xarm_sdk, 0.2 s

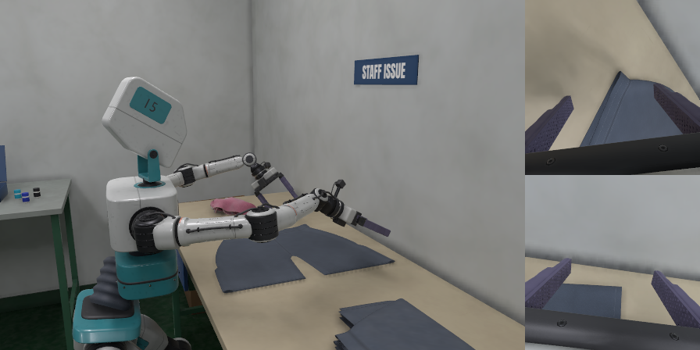R 813 -181 935, 88 2 -47, 2 -100 0, 128. L 670 312 894, 50 -39 -78, 56 -55 63, 128. Base. Camera -23 -1431 1441, 31 93 -21, 95 -32 -2
right.set_servo_cartesian([813.3, -180.6, 935.1, 179.9, -62.0, 1.3])
right.set_gripper_position(850)
left.set_servo_cartesian([669.9, 311.9, 893.9, 141.1, -3.1, 48.1])
left.set_gripper_position(850)
base.move(0.0, 0.0, 0.0)

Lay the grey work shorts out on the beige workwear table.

right.set_servo_cartesian([813.2, -180.8, 935.9, 180.0, -62.1, 1.2])
left.set_servo_cartesian([686.6, 288.3, 906.4, 148.4, -14.7, 38.4])
base.move(-0.2, 0.0, 0.0)
